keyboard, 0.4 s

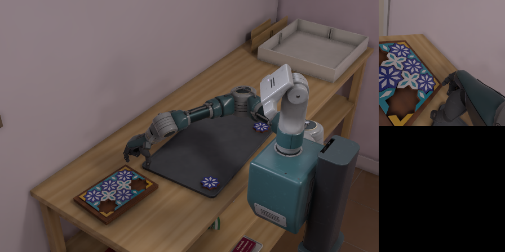R -194 1188 1453, -4 100 2, -92 -4 39, 46, tips 15 5 124, 15 88 126, 6 44 74, -10 40 66, -22 39 60. Base. Camera 2091, 0 58 82, 100 0 0

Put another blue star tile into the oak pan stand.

> d97 w58 e8
